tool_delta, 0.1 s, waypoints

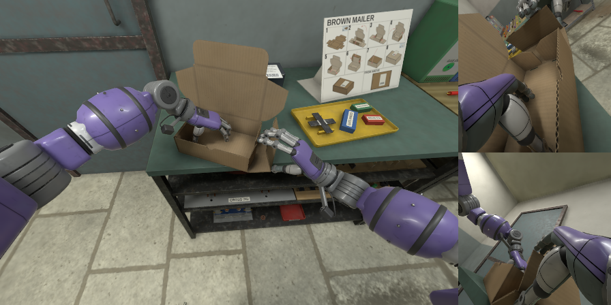R 102 379 303, -82 35 45, -30 -94 17, 96, tips 18 -10 124, 21 100 125, 4 100 125, -12 101 122. L -61 443 414, 0 99 12, -98 2 -20, 94, tips 14 9 124, 20 -99 125, 4 -100 125, -13 -101 122. Base. Head -5 51. Camera 459, 0 78 63, 100 0 0

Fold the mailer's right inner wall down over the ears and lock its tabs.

R499526535530497501484t495506501i500500500m500500500r500500500 L503504518500501500497t501497501i501500500r500501499 B500500500 E501499
